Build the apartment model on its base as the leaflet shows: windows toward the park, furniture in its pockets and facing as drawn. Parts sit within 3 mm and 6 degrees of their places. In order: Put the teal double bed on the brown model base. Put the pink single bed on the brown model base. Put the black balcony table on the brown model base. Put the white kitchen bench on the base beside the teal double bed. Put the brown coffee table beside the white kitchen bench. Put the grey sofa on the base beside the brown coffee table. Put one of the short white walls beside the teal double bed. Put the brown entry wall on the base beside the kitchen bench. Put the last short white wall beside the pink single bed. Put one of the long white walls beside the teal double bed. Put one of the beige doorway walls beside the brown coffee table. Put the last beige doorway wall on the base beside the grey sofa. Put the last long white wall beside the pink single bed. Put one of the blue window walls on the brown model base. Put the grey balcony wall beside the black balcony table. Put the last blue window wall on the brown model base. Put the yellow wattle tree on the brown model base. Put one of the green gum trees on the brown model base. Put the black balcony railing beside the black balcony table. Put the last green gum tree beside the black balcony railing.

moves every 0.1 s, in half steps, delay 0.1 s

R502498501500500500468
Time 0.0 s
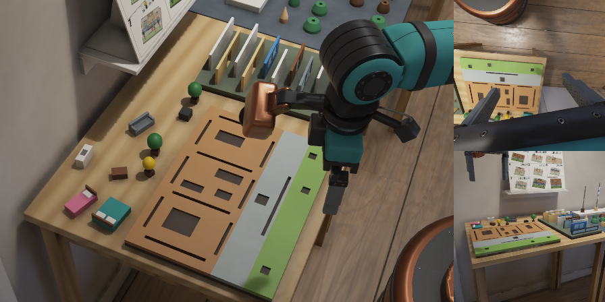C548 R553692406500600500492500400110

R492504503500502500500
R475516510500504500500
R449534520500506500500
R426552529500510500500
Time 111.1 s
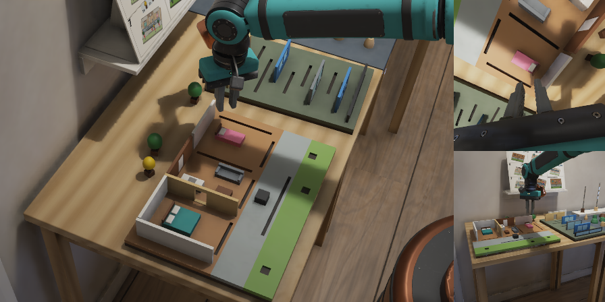C548 R517744502499600500404499472018

R517504609501548498500
R517502609501548498500
R517502609503548500500
R517502609502548501500
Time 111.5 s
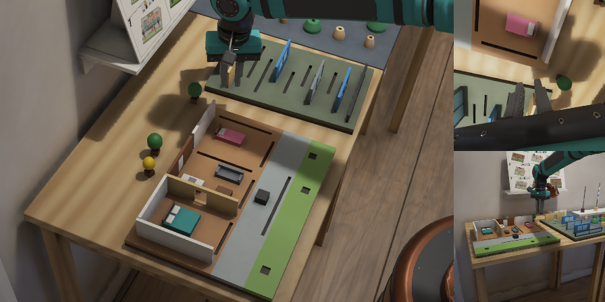C548 R519745520500600500400500500018

R516502608502548501500
R517502604500546500500
R514506588501540498500
R511512564501530498500
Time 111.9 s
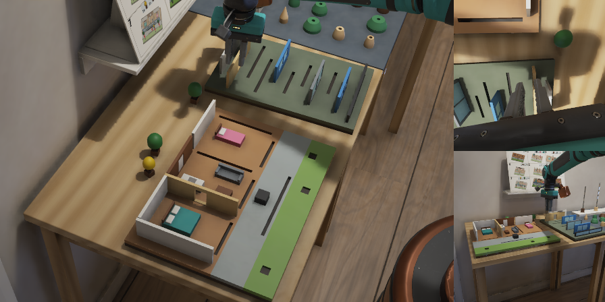C548 R521746538500600499404500527018

R507512538501518498500
R504508517
hold
hold
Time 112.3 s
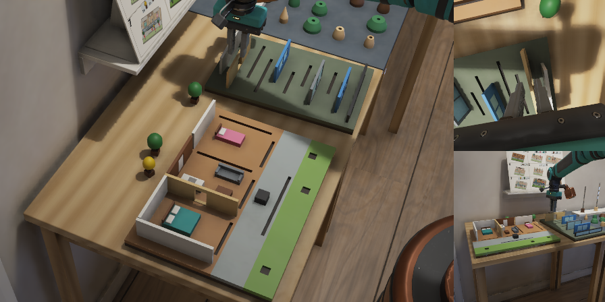C548 R522748543500600500406501535018

hold
hold
hold
R501496496
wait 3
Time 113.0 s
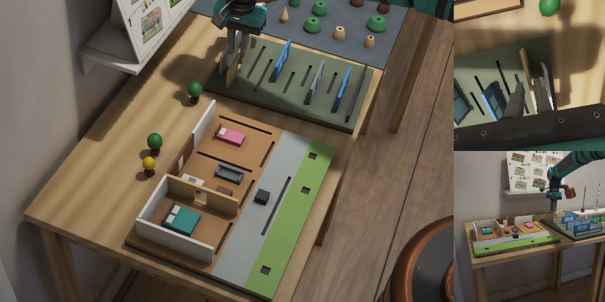C548 R522748543500600500406500534018

hold
R503514497
R503532497
R501542498
R501538498
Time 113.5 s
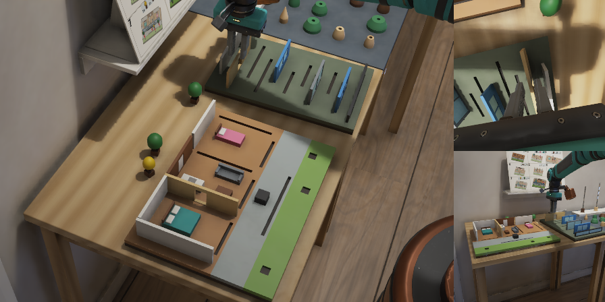C548 R522753543500600500406501534018

R501522498
hold
hold
R501498498502500501482
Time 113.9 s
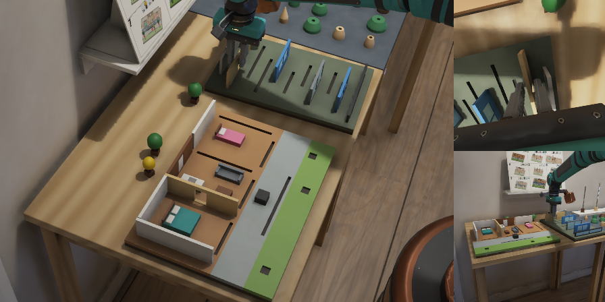C548 R522756543500600500406501534018

hold
hold
hold
R503494497
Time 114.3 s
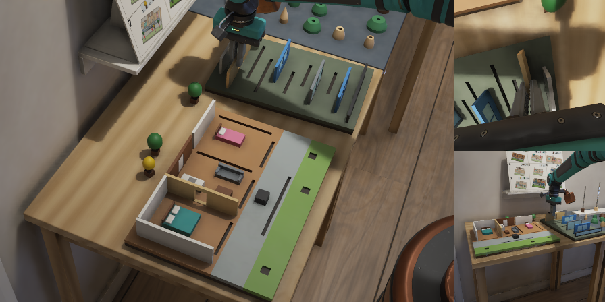C548 R522756543500600500406500534005

R503482497
R503470497
R502458486500494500500
R502454473500484500500
R501458456499476502500
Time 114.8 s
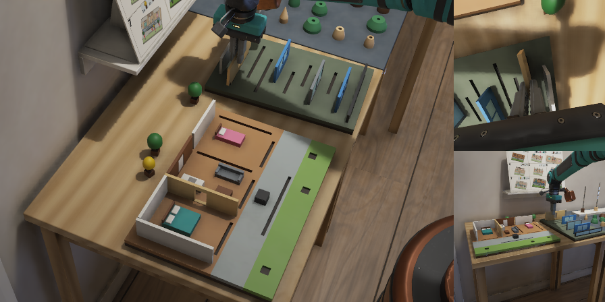C548 R522752542500600500406500533005

R502466449497470500500
R501478453497474500500
R501484464500480500500
R503490479500488500500
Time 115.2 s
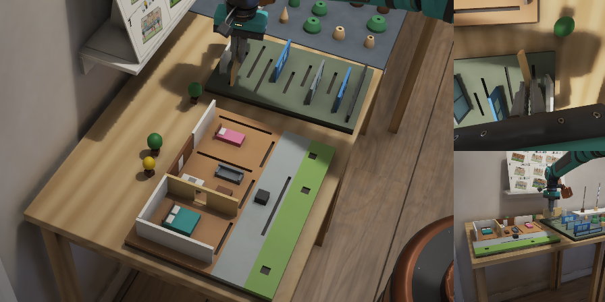C548 R522746534500600499401500517005

hold
hold
hold
R501494483500492500500
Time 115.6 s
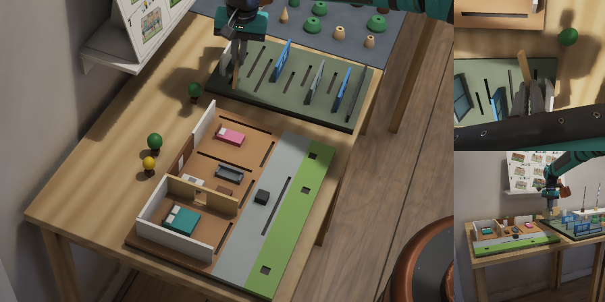C548 R522746533500600499401500514005

R501488464500482500500
R502480436499464502500
R504474412499450502500
R504470390497436500500
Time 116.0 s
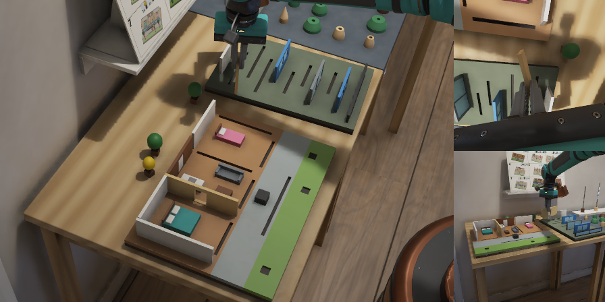C548 R522744524500600499400500497005

R503468376497430500500
R503468374497426500500
R504468372497426500500
R504468372497424500500
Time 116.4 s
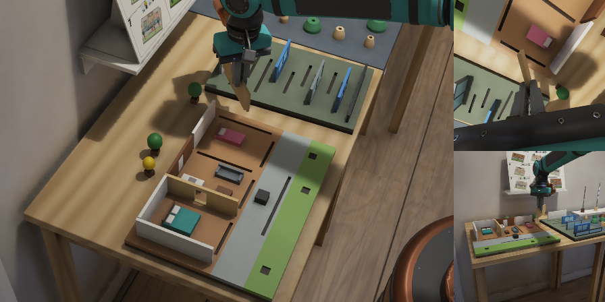C548 R523739504501600498410500456005

R504468369497424497500
R504472369497424497500
R504480372497426497500
R504500385497434497500
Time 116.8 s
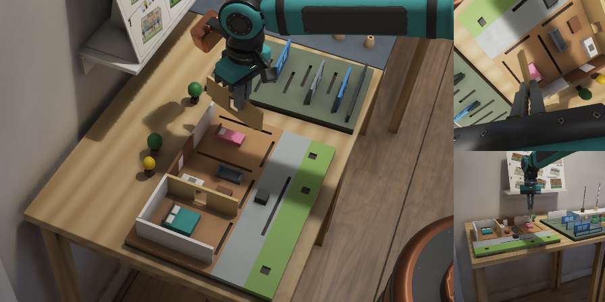C548 R523735482503600498439501421005

R502522402497444500500
R502552436497462500500
R503572466
R503572490
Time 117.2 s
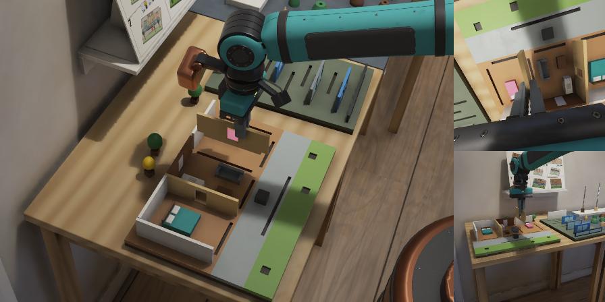C548 R524742469505600498461500408005

R501556498
R503530500
hold
hold
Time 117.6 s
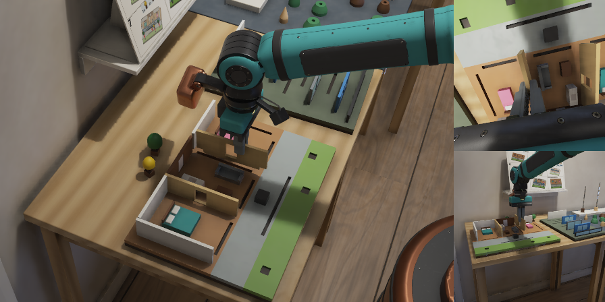C548 R524749469504600498462500408005

hold
hold
hold
R500498500
R502500501
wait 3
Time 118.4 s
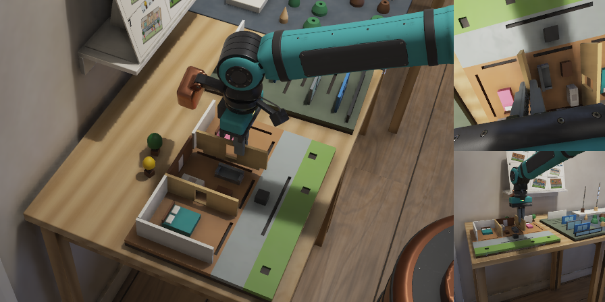C548 R524750469504600498461500408005

R497504500
R496510502
R495516503
R495514503
R493510502
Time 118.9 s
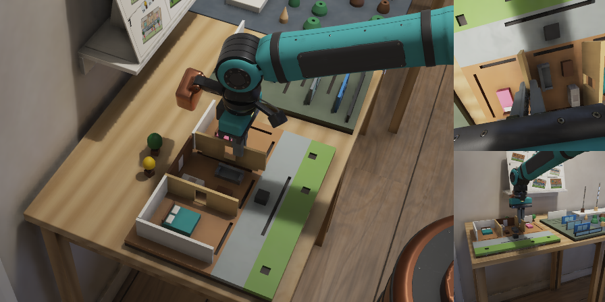C548 R523752469505600498461500408005

R490504505
R488500505
R488498505
R492502503502500504500
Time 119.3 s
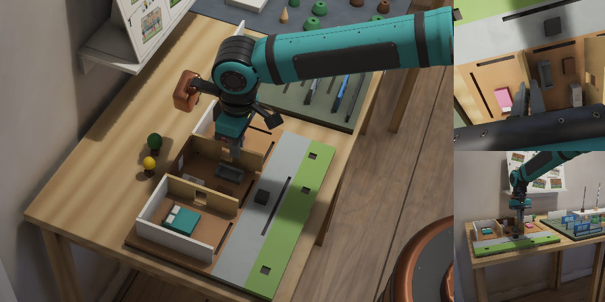C548 R521753470505600498461500408005

R499506502505500507500
R503510500503500508500
R504512498503500508500
hold
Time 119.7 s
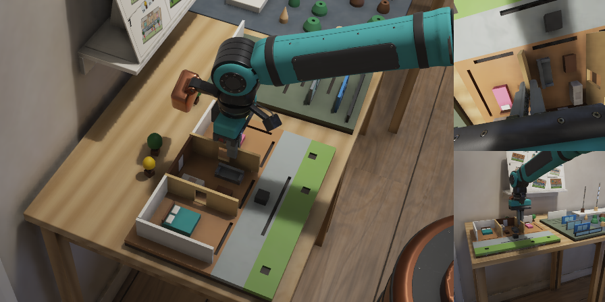C548 R520754471501600499462500408005

R501504498
R501502498
hold
hold
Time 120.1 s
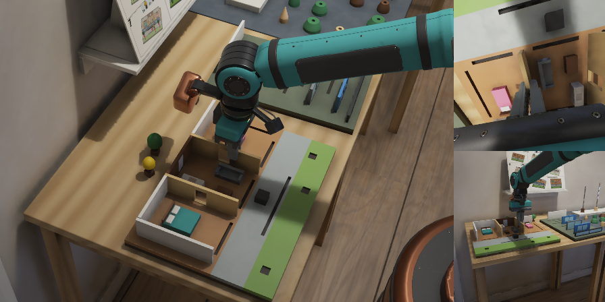C548 R520755470500600500462500408005

R501502498500500500515
R501502498500500500513
hold
hold
hold
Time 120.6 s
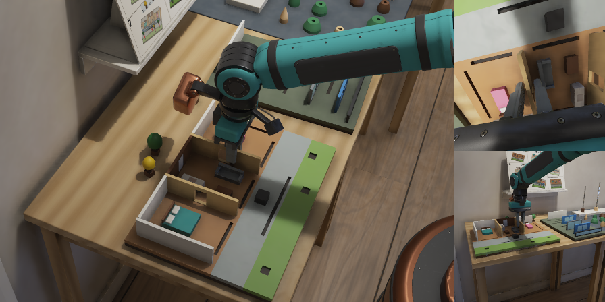C548 R520756470500600500462500408018

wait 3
R503486500
R503466500
R502440504500502500500
R501418508500504500500
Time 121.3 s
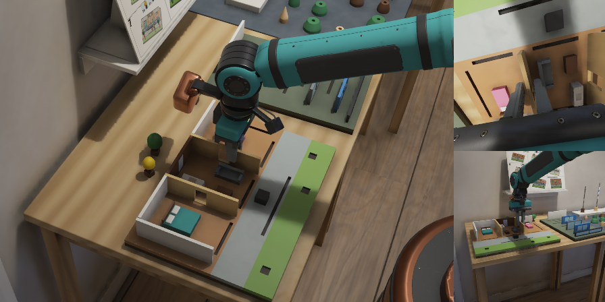C548 R521753470500600500462500408018

R502418531500518500500
R505434565500536500500
R508460599500552500500
R508482617499562502500
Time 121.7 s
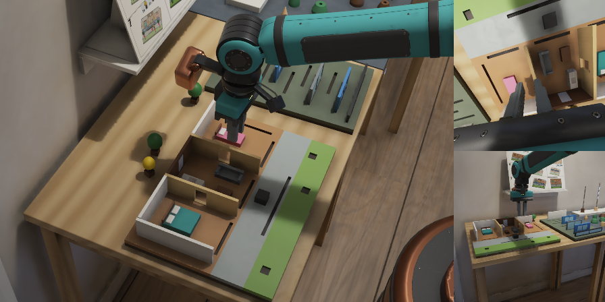C548 R521740477500600500450500413018

R509498626499566502500
R510506627499568502500
R510510627500568500500
R510512627502568501500
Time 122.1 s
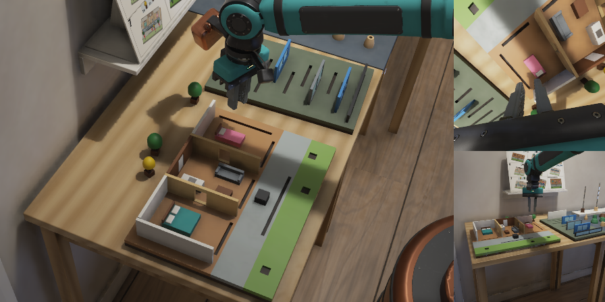C548 R522740498499600498421498439018

R507512627502568501500
R507514627502568501500
R507512627502568501500
R507512627502566501500
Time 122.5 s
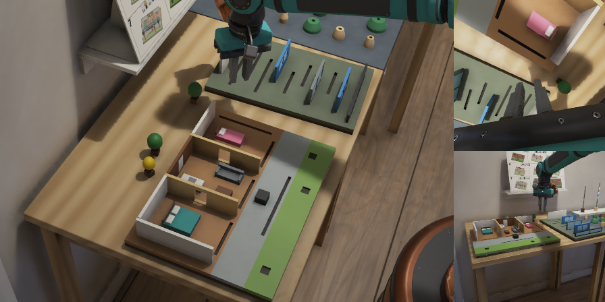C548 R523742520498600499403497475018

R507512627502566501500
R506512626502566501500
R499512618502562501500
R489508606502552501500
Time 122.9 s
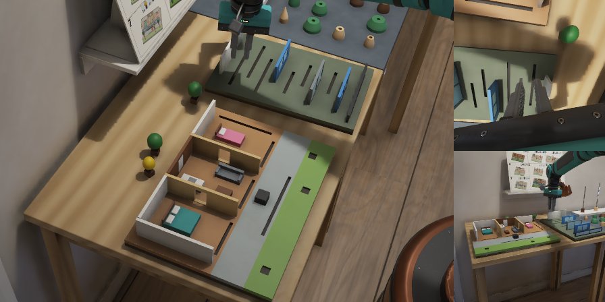C548 R523745541497600500401497514018

R478510581501538498500
R474514552
R479514524
R488508508502502501500
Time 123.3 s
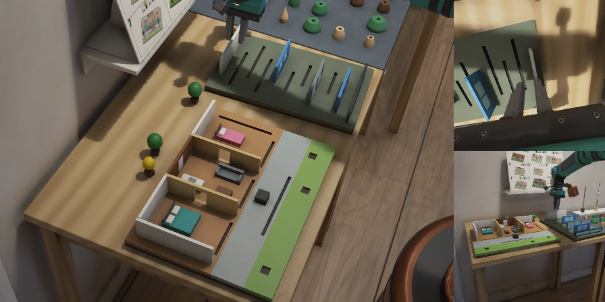C548 R519748555497600501406497534018

hold
hold
hold
R500508497
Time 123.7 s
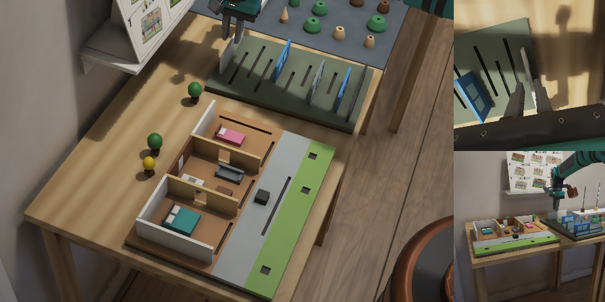C548 R518748555497600501406496535018

R500520497
R500530497
R501534498
R501528498
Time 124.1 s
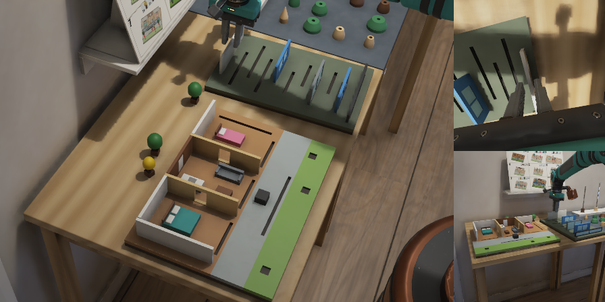C548 R518753555497600501406497535018

R501522498
hold
hold
R501498498
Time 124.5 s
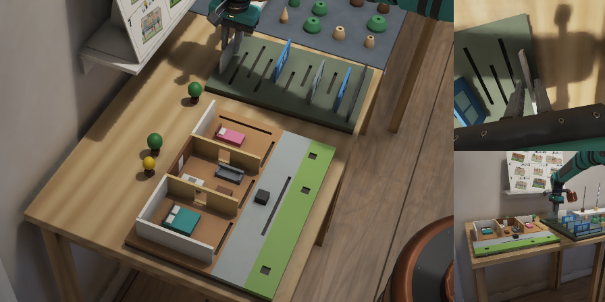C548 R518756555497600501406497535018

R501498498500500500482
hold
R501496498
hold
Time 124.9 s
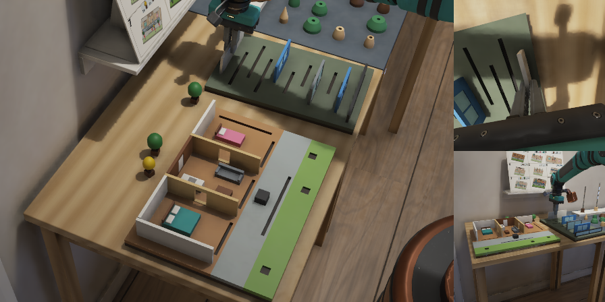C548 R518756555497600501406497535005

R501494498
R503482497
R507470495
R519460484500494500500
R532460472500488500500
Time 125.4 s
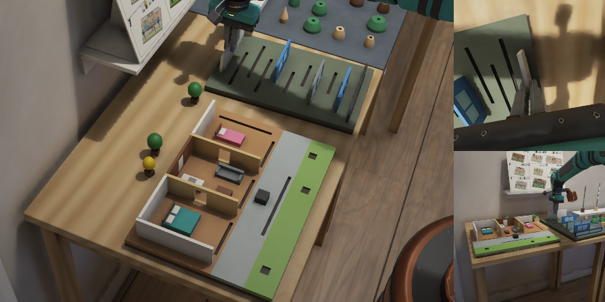C548 R519753555497600501406497534005

R535468459500480500500
R530476452500472500500
R521486457498472499500
R514492468498478499500
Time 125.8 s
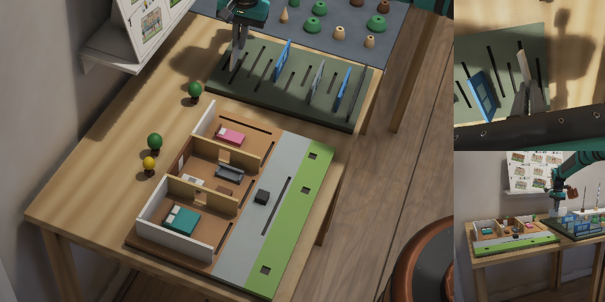C548 R524749549497600501403497523005

R508496481
R503498490500494500500
R501496496
hold
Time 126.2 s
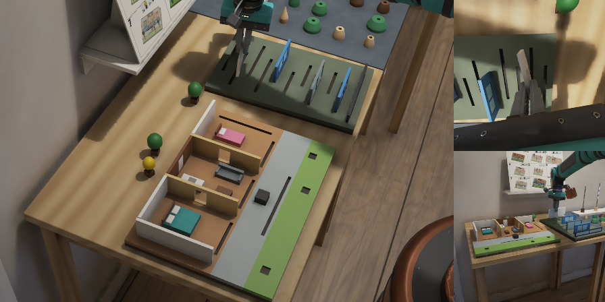C548 R525749546497600500401497515005

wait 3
R503496497
hold
hold
R506494481500490500500
R510492464500476500500
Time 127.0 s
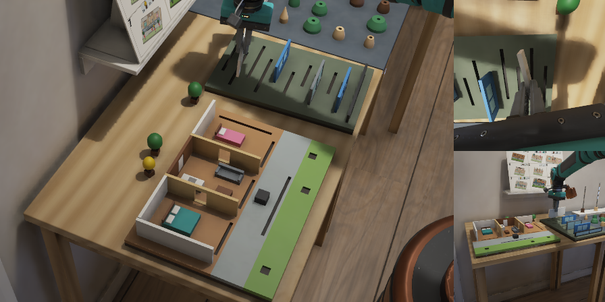C548 R525748545497600500401497515005

R515490436498454499500
R519490413498436499500
R522492398497424497500
R523492390497418497500
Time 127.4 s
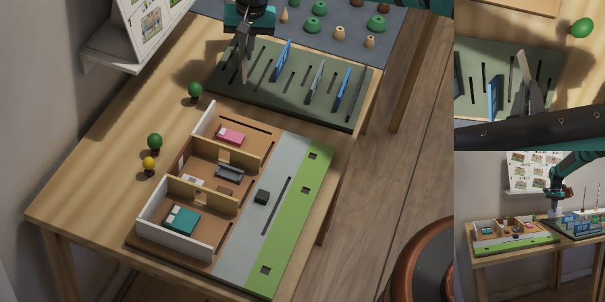C548 R527748535498600499401498487005

R522492388497416497500
R522492388497414497500
R524494389497414497500
R523494390497416497500
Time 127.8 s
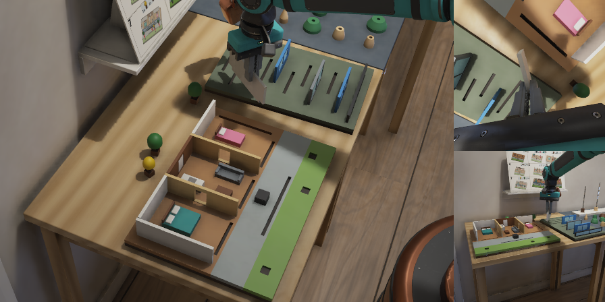C548 R531747516501600497419499441005

R520498399497424497500
R517502412498434499500
R515510436498452499500
R509516458498468499500
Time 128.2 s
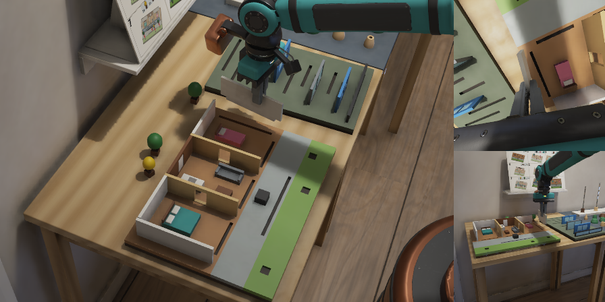C548 R534747500504600498452500412005

hold
R502506491
R501500496
hold
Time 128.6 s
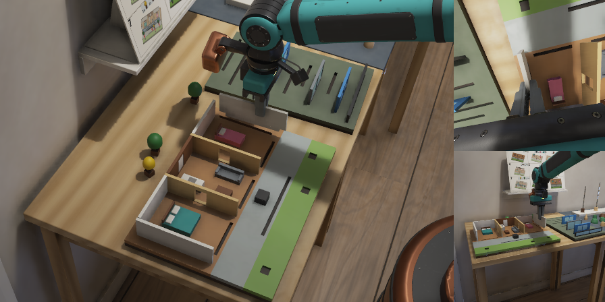C548 R535749496505600497461499408005

hold
hold
R499504502
R496512502502498501500
R496516502
